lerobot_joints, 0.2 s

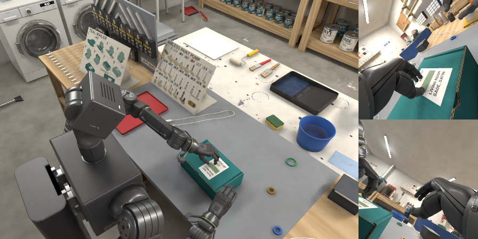R joints -27 21 -5 125 13 9 10, 438 -174 156, 86 32 -39, 41 2 91, 26, tips 13 20 104, 18 58 105, 4 58 106, -10 59 102, -23 61 92. L joints 65 37 -93 110 14 -41 64, 512 -5 99, 27 -22 -94, -72 60 -35, 19, tips 8 -24 104, 18 -55 105, 3 -56 105, -11 -56 102, -23 -58 92. Torso joints 789. Base. Camera -39 -542 1089, 42 59 -69, 81 -58 0
{"right_j1.pos": -26.9, "right_j2.pos": 20.6, "right_j3.pos": -5.0, "right_j4.pos": 125.1, "right_j5.pos": 12.9, "right_j6.pos": 8.6, "right_j7.pos": 9.6, "right_grip.pos": 32, "right_thumb_x.pos": 12.5, "right_thumb_y.pos": 19.8, "right_thumb_z.pos": 104.4, "right_index_x.pos": 17.5, "right_index_y.pos": 58.0, "right_index_z.pos": 105.0, "right_middle_x.pos": 3.6, "right_middle_y.pos": 58.3, "right_middle_z.pos": 105.7, "right_ring_x.pos": -10.2, "right_ring_y.pos": 58.6, "right_ring_z.pos": 102.5, "right_little_x.pos": -23.2, "right_little_y.pos": 60.7, "right_little_z.pos": 92.0, "left_j1.pos": 64.8, "left_j2.pos": 36.8, "left_j3.pos": -93.5, "left_j4.pos": 110.0, "left_j5.pos": 13.8, "left_j6.pos": -40.8, "left_j7.pos": 64.4, "left_grip.pos": 23, "left_thumb_x.pos": 8.0, "left_thumb_y.pos": -24.3, "left_thumb_z.pos": 103.9, "left_index_x.pos": 17.9, "left_index_y.pos": -55.3, "left_index_z.pos": 105.1, "left_middle_x.pos": 3.1, "left_middle_y.pos": -56.1, "left_middle_z.pos": 105.3, "left_ring_x.pos": -10.9, "left_ring_y.pos": -56.5, "left_ring_z.pos": 102.4, "left_little_x.pos": -23.2, "left_little_y.pos": -57.9, "left_little_z.pos": 91.7, "t1.pos": 788.5, "forward.pos": 0.0, "left.pos": 0.0, "turn_left.pos": 0.0}

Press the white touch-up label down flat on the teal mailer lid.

{"right_j1.pos": -26.8, "right_j2.pos": 20.5, "right_j3.pos": -5.0, "right_j4.pos": 125.1, "right_j5.pos": 12.9, "right_j6.pos": 8.5, "right_j7.pos": 9.6, "right_grip.pos": 32, "right_thumb_x.pos": 13.1, "right_thumb_y.pos": 20.4, "right_thumb_z.pos": 104.6, "right_index_x.pos": 17.6, "right_index_y.pos": 58.1, "right_index_z.pos": 105.0, "right_middle_x.pos": 3.7, "right_middle_y.pos": 58.2, "right_middle_z.pos": 105.7, "right_ring_x.pos": -10.2, "right_ring_y.pos": 58.8, "right_ring_z.pos": 102.5, "right_little_x.pos": -22.6, "right_little_y.pos": 61.1, "right_little_z.pos": 92.0, "left_j1.pos": 61.9, "left_j2.pos": 38.5, "left_j3.pos": -93.0, "left_j4.pos": 115.9, "left_j5.pos": 10.2, "left_j6.pos": -45.0, "left_j7.pos": 65.9, "left_grip.pos": 32, "left_thumb_x.pos": 11.0, "left_thumb_y.pos": -17.3, "left_thumb_z.pos": 104.9, "left_index_x.pos": 17.9, "left_index_y.pos": -55.5, "left_index_z.pos": 105.1, "left_middle_x.pos": 3.2, "left_middle_y.pos": -55.7, "left_middle_z.pos": 105.9, "left_ring_x.pos": -10.9, "left_ring_y.pos": -57.0, "left_ring_z.pos": 102.4, "left_little_x.pos": -23.2, "left_little_y.pos": -57.8, "left_little_z.pos": 91.7, "t1.pos": 788.5, "forward.pos": -0.1, "left.pos": -0.2, "turn_left.pos": 0.0}
